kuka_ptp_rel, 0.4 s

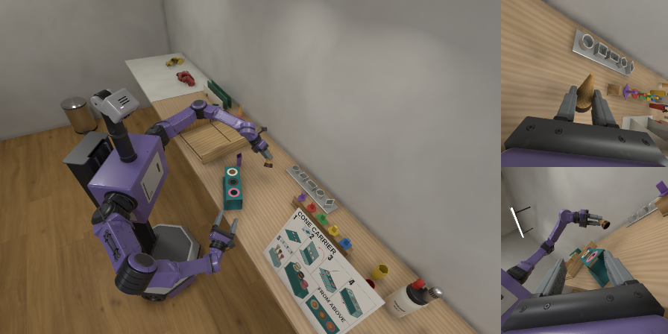R joints 116 47 25 107 -140 75 -143, 488 -103 135, 19 97 16, 83 -7 -55, 70. L joints 105 58 80 94 57 70 65, 662 295 171, 62 -5 -78, 53 -71 46, 30. Torso joints 663. Base. Camera 565 -686 1065, 0 70 -71, 100 7 7

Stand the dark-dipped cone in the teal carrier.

R: PTP_REL {A1 -0.62, A2 -0.32, A3 2.58, A4 4.86, A5 16.30, A6 -3.31, A7 3.81}
L: PTP_REL {A1 -2.61, A2 1.66, A3 4.96, A4 11.01, A5 5.52, A6 -4.19, A7 17.75}
L: GRIP(27.9)
